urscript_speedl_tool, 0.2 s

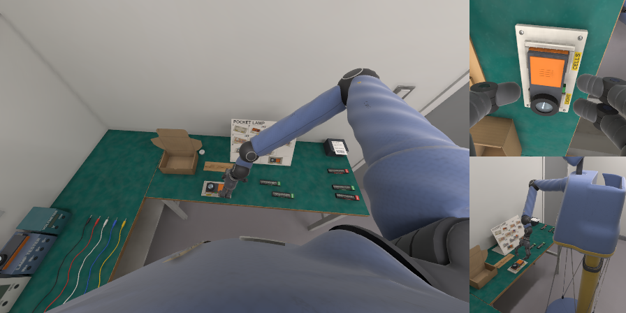R -65 847 381, -35 93 13, -10 11 -99, 60, tips 0 -41 168, 15 41 170, -15 41 170. Base. Head -5 55. Camera 935, 0 82 57, 100 0 0

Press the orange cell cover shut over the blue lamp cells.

speedl(in_tool([-0.009, 0.008, -0.074, 0.20, -0.73, 0.00]), a=5)
rq_move(155)
set_thumb([0.000, 0.000, 0.000])
set_index([0.000, 0.000, 0.000])
set_middle([0.000, 0.000, 0.000])
set_base([0.000, 0.000, 0.00])
set_head([0.00, 0.00])
